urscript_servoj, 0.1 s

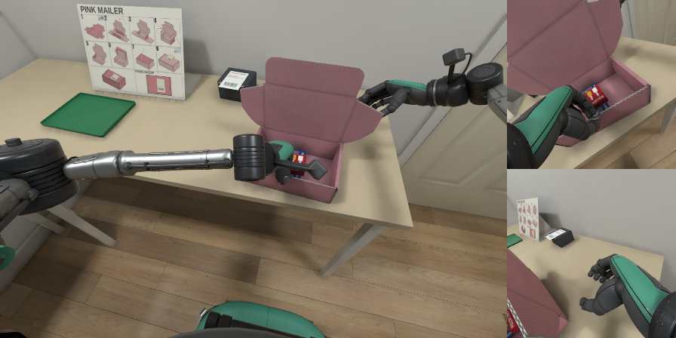R joints 69 33 -51 48 108 -61 -9, 666 -173 909, -22 67 -71, 95 31 0, 45, tips 15 17 125, 21 77 125, 4 77 125, -12 78 122, -27 79 109. L joints 65 41 -80 121 25 -72 78, 457 17 847, 5 -15 -99, -99 14 -7, 12, tips 15 -32 124, 18 -60 125, 5 -59 125, -13 -59 122, -27 -61 109. Torso joints 241. Base. Head 12 45. Camera 134 17 1285, 59 15 -79, 20 -98 -3
servoj([1.2128, 0.5735, -0.8959, 0.8301, 1.8840, -1.0688, -0.1587]) # right
rq_move(135) # right
set_thumb([0.015, 0.017, 0.125]) # right
set_index([0.021, 0.077, 0.125]) # right
set_middle([0.004, 0.077, 0.125]) # right
set_ring([-0.012, 0.078, 0.122]) # right
set_little([-0.027, 0.079, 0.109]) # right
servoj([1.1262, 0.7143, -1.4050, 2.1181, 0.4369, -1.2559, 1.3535]) # left
rq_move(222) # left
set_thumb([0.015, -0.032, 0.124]) # left
set_index([0.018, -0.060, 0.125]) # left
set_middle([0.005, -0.059, 0.125]) # left
set_ring([-0.013, -0.059, 0.122]) # left
set_little([-0.027, -0.061, 0.109]) # left
set_torso([0.241])
set_base([0.000, 0.000, 0.0000])
set_head([0.2077, 0.7867])

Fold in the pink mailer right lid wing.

servoj([1.1900, 0.5702, -0.9043, 0.9015, 1.8683, -1.0150, -0.1380]) # right
rq_move(134) # right
set_thumb([0.015, 0.016, 0.124]) # right
set_index([0.021, 0.076, 0.125]) # right
set_little([-0.027, 0.080, 0.109]) # right
servoj([1.1493, 0.5587, -1.4326, 2.0376, 0.4121, -1.3219, 1.3963]) # left
rq_move(188) # left
set_thumb([0.015, -0.025, 0.124]) # left
set_index([0.020, -0.065, 0.125]) # left
set_middle([0.005, -0.065, 0.125]) # left
set_ring([-0.013, -0.065, 0.121]) # left
set_little([-0.027, -0.066, 0.109]) # left
set_base([0.000, 0.000, -0.0001])
